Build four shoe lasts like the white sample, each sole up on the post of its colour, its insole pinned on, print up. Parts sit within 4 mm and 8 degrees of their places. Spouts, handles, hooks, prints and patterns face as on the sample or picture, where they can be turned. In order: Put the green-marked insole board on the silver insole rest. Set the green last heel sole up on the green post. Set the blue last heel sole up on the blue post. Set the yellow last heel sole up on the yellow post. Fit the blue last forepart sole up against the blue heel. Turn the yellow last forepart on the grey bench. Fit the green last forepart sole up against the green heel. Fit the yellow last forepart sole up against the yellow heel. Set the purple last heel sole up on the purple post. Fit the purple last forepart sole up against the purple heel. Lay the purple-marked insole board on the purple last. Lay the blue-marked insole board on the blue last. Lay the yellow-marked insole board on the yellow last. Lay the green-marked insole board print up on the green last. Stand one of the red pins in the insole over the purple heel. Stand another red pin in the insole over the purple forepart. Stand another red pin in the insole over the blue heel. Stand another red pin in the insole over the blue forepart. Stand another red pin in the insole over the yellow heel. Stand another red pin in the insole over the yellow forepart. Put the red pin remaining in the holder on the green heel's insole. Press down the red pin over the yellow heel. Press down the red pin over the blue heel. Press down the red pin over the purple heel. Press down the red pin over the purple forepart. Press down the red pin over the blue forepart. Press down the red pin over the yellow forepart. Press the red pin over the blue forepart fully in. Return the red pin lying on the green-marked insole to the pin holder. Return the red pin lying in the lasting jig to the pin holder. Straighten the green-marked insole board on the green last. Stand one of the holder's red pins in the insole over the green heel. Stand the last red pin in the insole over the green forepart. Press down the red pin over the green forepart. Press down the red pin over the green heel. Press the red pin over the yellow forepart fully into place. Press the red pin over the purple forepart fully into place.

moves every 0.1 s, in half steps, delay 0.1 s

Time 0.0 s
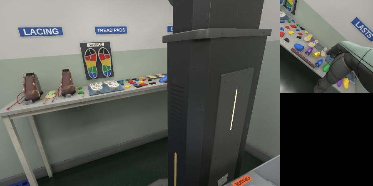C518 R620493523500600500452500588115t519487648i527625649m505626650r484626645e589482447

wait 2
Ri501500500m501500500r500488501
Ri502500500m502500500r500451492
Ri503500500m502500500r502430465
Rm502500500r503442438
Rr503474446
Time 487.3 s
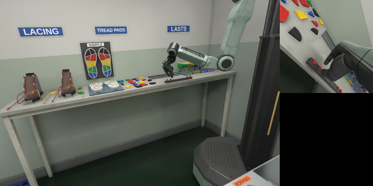C518 R561561534533592519461495592008t519537648i521576650m508552589r487548580e638534481

R501518498
R501522498
R501520498t500501500i500497500
R500516500t500504500i501494500
R498510499i501494500
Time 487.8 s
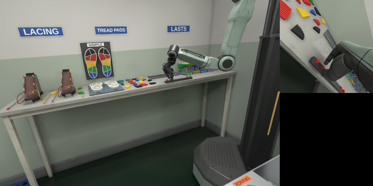C518 R561565534533592519461495592007t519537648i521575650m508552589r487548580e640535480

Rt500504501i501494500
R500500500t500503500i501494500
Rt500502500i500498499
Rt500504499i500495498m500500499r500500499
Rm500500497r500500497
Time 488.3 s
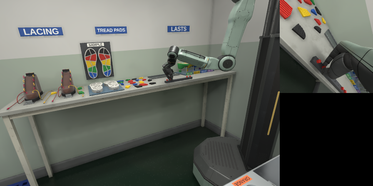C518 R561566534533592519461495592001t519541649i522569651m508552589r487548580e640535480

Rt501505499i501494499m500500496r500500496
Rm500500496r500500496
Rm500500497r500501497
hold
hold
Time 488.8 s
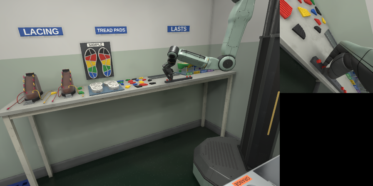C518 R561566534533592519461495592000t519541649i522568651m508552585r487548575e640535480

R500486500
R500472500
R500462500
R503456504
R510460516
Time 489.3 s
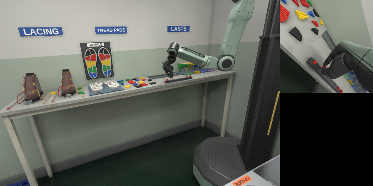C518 R561560534533593519460495592000t520541649i522568651m508552584r487549574e638535481

R521466533500498500500
R537470558500494500500
R552472581500494500500
R561472595500494500500
R564470601501492498500
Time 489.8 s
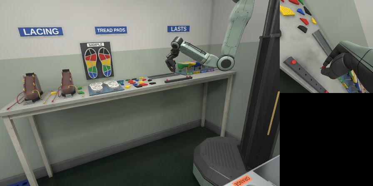C518 R571551549532593520457496590000t520541649i522568651m508552583r487549574e640535483

R566468602503492499500
R566468602502492501500
R564468601502492501500
R563468603503494499500
R563470603503494499500
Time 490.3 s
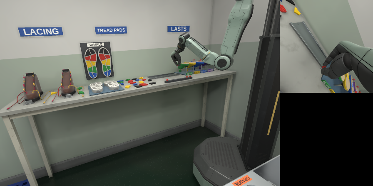C518 R587543574530593522451496587000t520541649i522568651m508552583r487549574e642535488

R563470603503492499500
R564470601501492498500
R566470602500492500500
R565476604502492501500
R565484604503494499500
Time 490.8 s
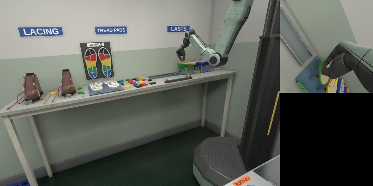C518 R605535603529593523445496583000t520541649i522568651m508552583r487549574e641531504

R568490603503494499500
R566494602502492501500
R562496598502492501500
R556498588502494501500
R541506564502496501500
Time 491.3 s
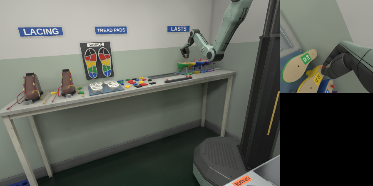C518 R625532633527593526439495579000t520541649i522568651m508552583r487549574e645524524

R523516539
R507524517501498498500
R500528504
R498520499
hold
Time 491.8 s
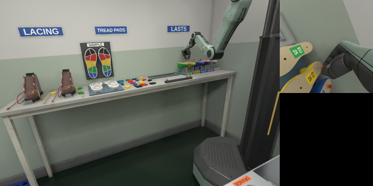C518 R630537641527593527437496577000t520541649i522568651m508552583r487549574e647521529

hold
hold
R497504501
R496510503
R497512501498500499500
R500512500
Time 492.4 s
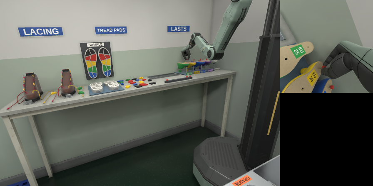C518 R629539641527593527437496577000t520541649i522568651m508552583r487549574e647522529

R500510500
R500510500
hold
R500504500
hold
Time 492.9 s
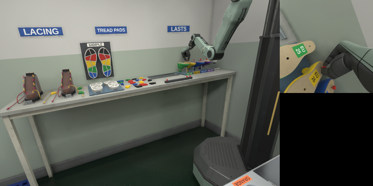C518 R629541641527593526437496578000t519541649i522568651m508552583r487549574e647522528

hold
Rt501504499i501497499m500500499r500500499
R500500500t500501500i500499500
Rt500499500i500501500m500500501r500500501
Rm500500501r500500501
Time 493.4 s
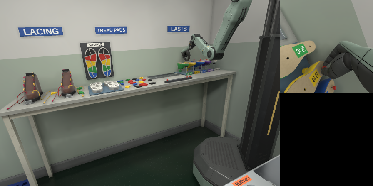C518 R629541641527593526437496578000t519541649i522568651m508552583r487549573e647522528

Rt500499500i500501500
Rt500499500
Rt500497500i499503500
Rt500494499i499507499m500500502r500500501
Rt500496499m500500503r500499503
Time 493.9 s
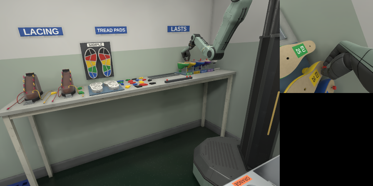C518 R629541642527593526437496578003t519539649i522570651m508552584r487549574e647522528

Rt500499500r500499504
R500498500m500500503r500499504
R500488500
R498476499m500500502
R497472492t500501500i500499500
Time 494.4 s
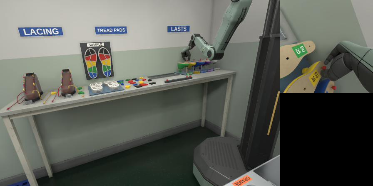C518 R629541642527593526437496578010t519536649i521576650m508552588r487548579e647522529

R495474479500502500500m500500501
R486484454500506500500
R475496426500510500500
R469504405501514498500
R465506389500514500500
